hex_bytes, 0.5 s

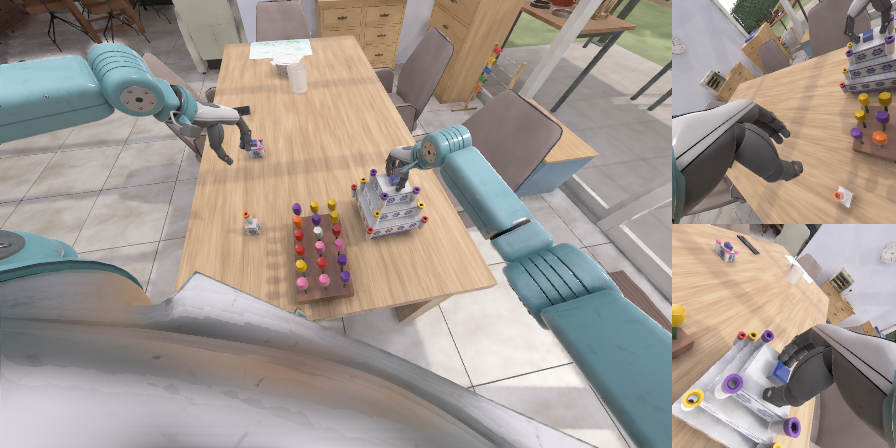R 170 476 460, -1 100 1, -23 -2 97, 46, tips 15 14 125, 21 75 125, 4 75 125. L -233 353 428, 0 100 0, -46 0 -89, 41, tips 15 -19 124, 21 -75 126, 4 -75 125. Base. Head 22 57. Camera 672, 0 84 54, 100 0 0

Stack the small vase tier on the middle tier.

7607145E28008008009157FA82C7FA800800800800800800800800800800800800905800800800800800800800800800800800800800800
